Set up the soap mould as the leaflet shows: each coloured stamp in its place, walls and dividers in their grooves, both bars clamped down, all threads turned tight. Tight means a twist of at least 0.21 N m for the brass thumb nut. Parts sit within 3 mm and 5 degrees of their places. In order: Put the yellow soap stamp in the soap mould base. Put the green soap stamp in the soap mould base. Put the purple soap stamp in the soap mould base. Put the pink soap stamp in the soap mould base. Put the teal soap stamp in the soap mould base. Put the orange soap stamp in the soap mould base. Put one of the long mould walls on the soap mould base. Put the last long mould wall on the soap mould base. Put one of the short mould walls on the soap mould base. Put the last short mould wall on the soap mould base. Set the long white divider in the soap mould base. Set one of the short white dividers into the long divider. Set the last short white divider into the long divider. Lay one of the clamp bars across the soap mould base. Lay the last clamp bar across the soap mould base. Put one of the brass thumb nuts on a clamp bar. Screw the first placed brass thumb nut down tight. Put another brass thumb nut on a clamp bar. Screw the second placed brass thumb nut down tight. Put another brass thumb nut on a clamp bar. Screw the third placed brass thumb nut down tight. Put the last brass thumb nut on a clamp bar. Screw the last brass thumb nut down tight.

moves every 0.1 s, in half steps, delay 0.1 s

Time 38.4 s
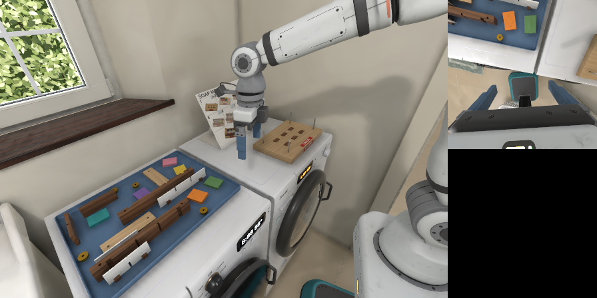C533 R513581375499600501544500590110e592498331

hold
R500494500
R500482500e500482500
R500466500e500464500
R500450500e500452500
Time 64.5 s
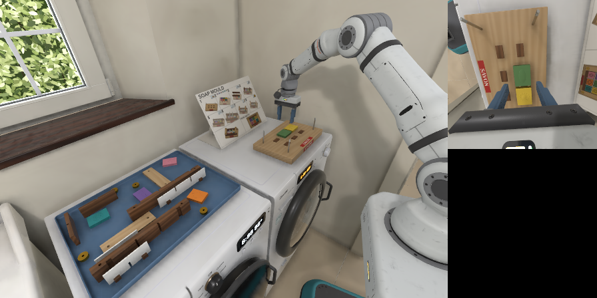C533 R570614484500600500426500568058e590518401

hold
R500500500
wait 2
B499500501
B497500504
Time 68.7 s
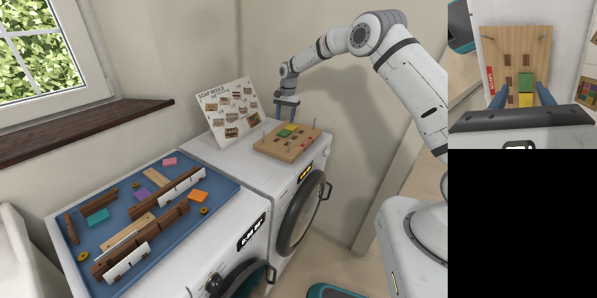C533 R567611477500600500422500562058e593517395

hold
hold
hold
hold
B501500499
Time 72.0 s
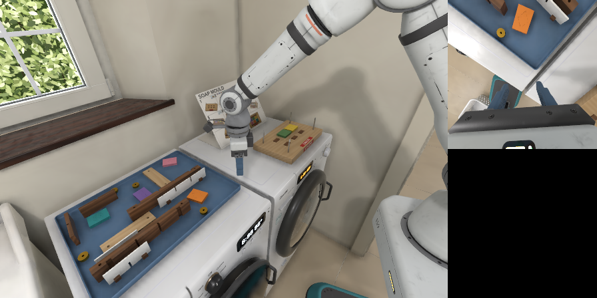C533 R504607382500600501503499600058e568492345

R439496404500528500500
R439496404499526502500
R442494407499526502500
R444494411500524500500
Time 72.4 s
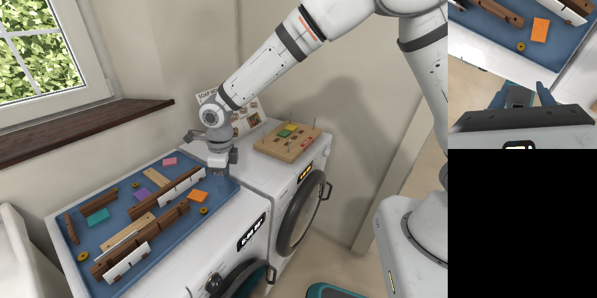C533 R491606362500600501522499598058e562493337

R451496424500522500500
R464498443498516499500
R478498467497510500500
R491498485499504502500
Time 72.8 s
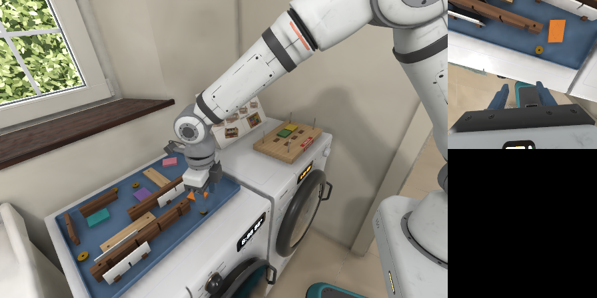C533 R481605346501600501537499593058e557496330

hold
hold
hold
R501500506
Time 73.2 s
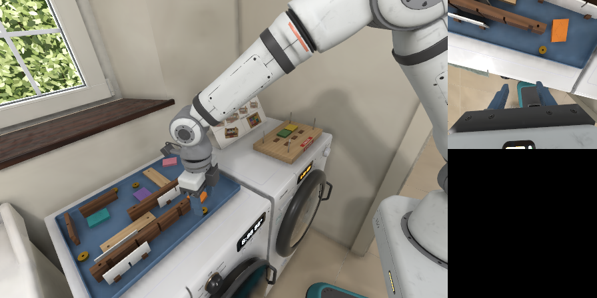C533 R480605345500600500538500592058e557496329

B501499507
B503500513
B504500522
B506500532
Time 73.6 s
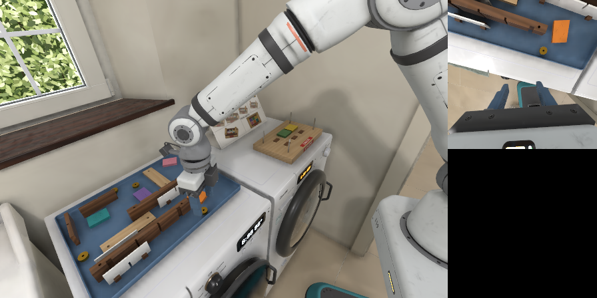C533 R479605344500600500537500593058e556496329

R500500497 B508501542
B510501553
B511502563
B513503571
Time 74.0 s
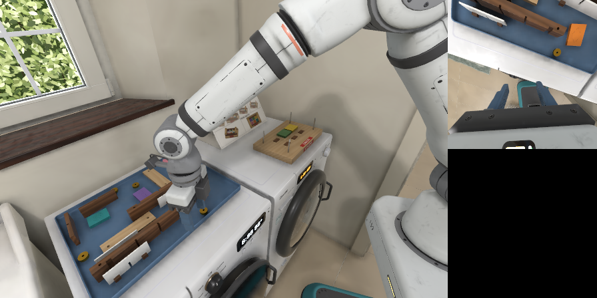C533 R474605332500600500529500596058e553496325

R501500498 B516505578
B518506583
B518507591
B519510591
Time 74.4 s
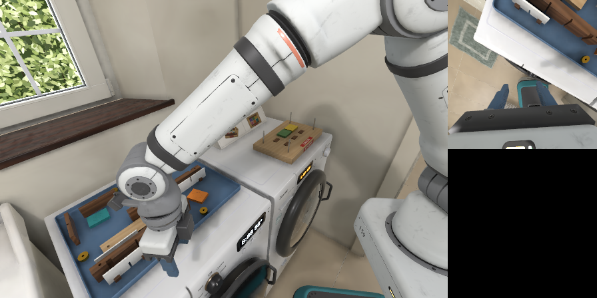C533 R468605305500600500510500599058e547496314

R500500497 B520513589
B520515592
B523518594
B524521594
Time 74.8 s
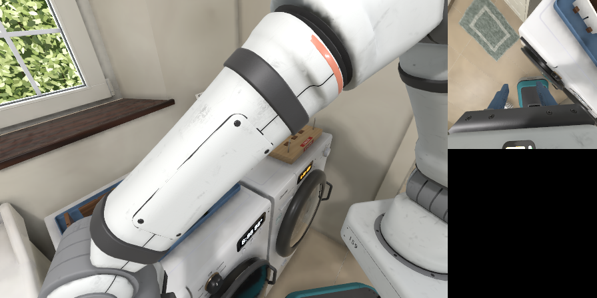C533 R468605270500600500486500599058e542496298

R498502499 B525523597
B526524602
B526527602
B525529600
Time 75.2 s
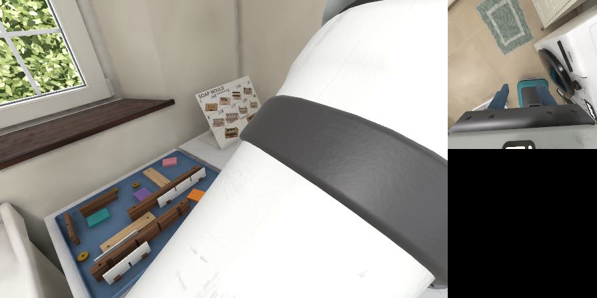C533 R474605236500600500463500593058e540496281

B523531599
B524535590
B521537585
B518537585
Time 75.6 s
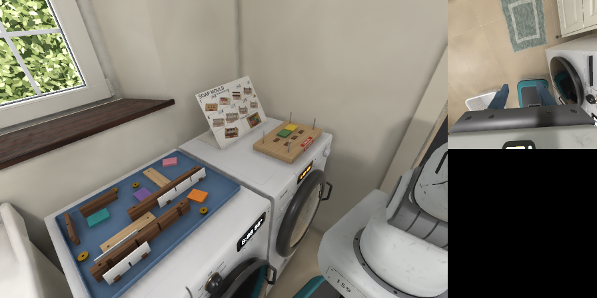C533 R488605203500600500441500581058e541496263

B517541576
B516545563
B514545561
B512547554
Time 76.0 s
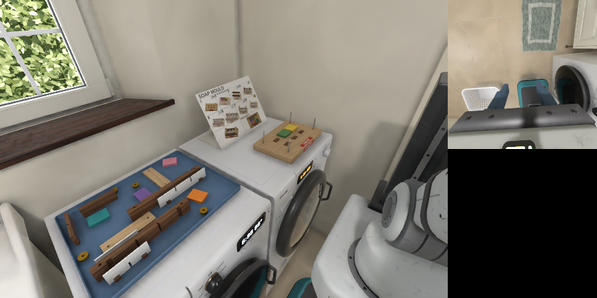C533 R506605178500600500425500566058e545496248

R499498502 B510550540
B507551532
B505553524
R499496504 B504555513
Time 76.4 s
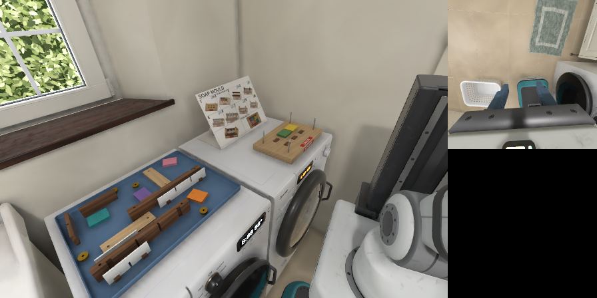C533 R521605165500600500417500555058e550497238

B504556508
hold
B510556500
R500500500 B520556486
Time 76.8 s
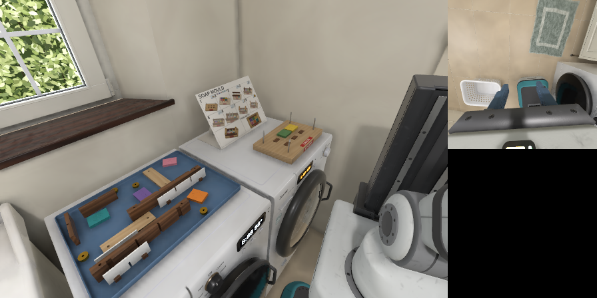C533 R521605165500600500416500555058e551496238

R498502499 B533555461
B538553440
R493502499 B537552427
R500498503500502500500 B530551427
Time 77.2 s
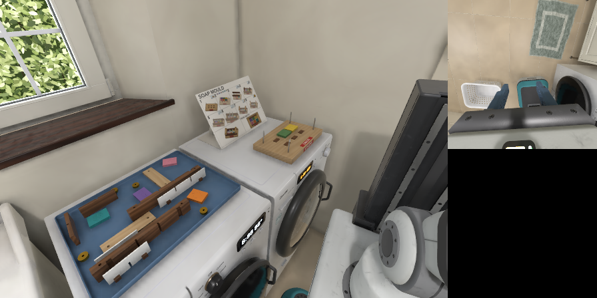C533 R512605157500600500418500557058e545496230

B519549441
B508548448
B501546456
R502498501 B496543470
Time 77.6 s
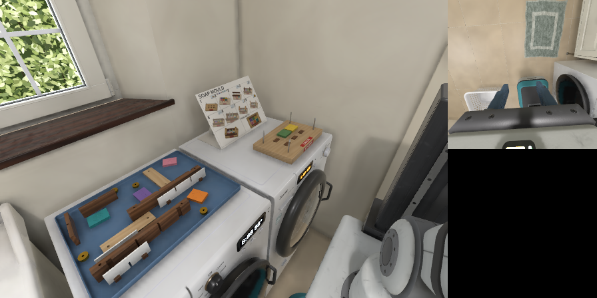C533 R493605163500600500427500568058e535497229

B495541472
B493540461
B491540448
R499500502 B488540433
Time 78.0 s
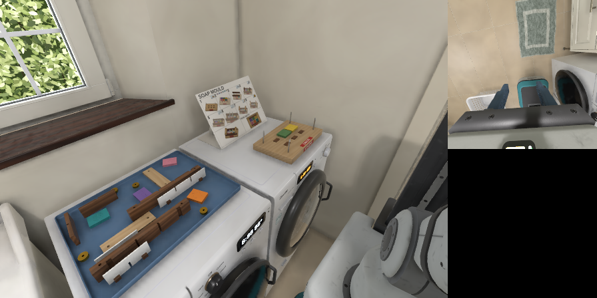C533 R483605175500600500434500576058e532496236

B485538424
R497500503 B483536416
B481534409
B480532410
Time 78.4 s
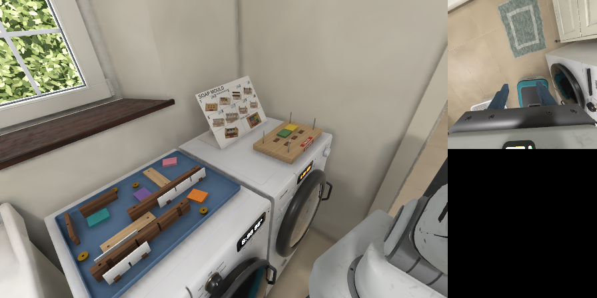C533 R467605199500600500451500587058e527496248

B480528414
B480526418
B481524422
B483521432
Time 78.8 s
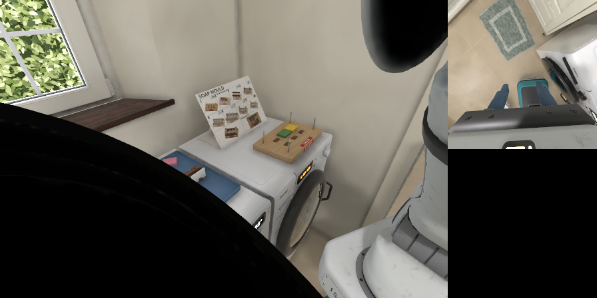C533 R455605231500600500473500596058e525496264

B487517447
B489517456
R501500498 B491516467
R503498497 B495514483
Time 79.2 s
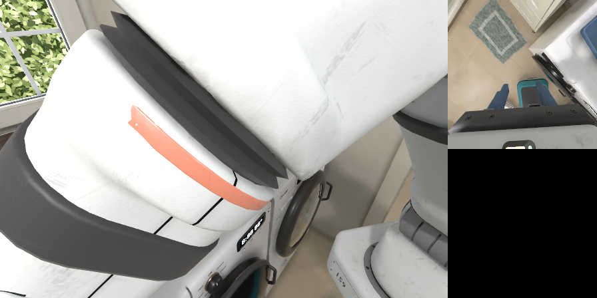C533 R452605251500600500486500599058e526496276

R500502497 B497514490
B500514488
B502513478
B504513464
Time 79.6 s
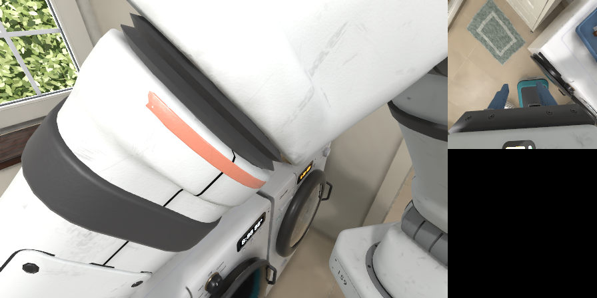C533 R452605254500600500489500599058e526496278

R497500503 B506512448
B508512432
R499500502 B510511417
R499500504 B511510403
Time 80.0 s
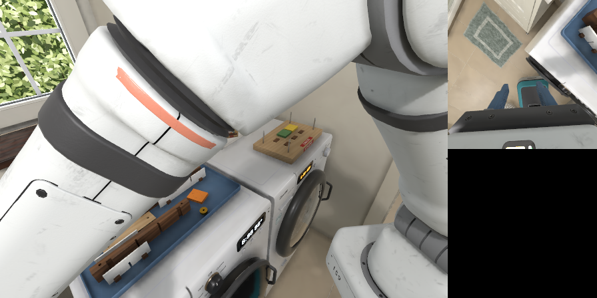C533 R446605266500600500497500600058e523496283

R499500504 B513508390
B514506381
R500500500 B516503372
B516502367
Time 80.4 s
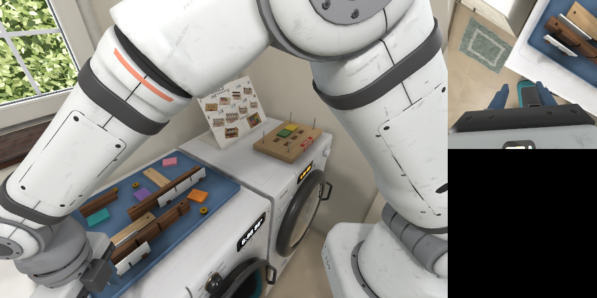C533 R437605293500600500515500599058e516496295

R500500503 B516499365
B517496367
B517493375
B516491383
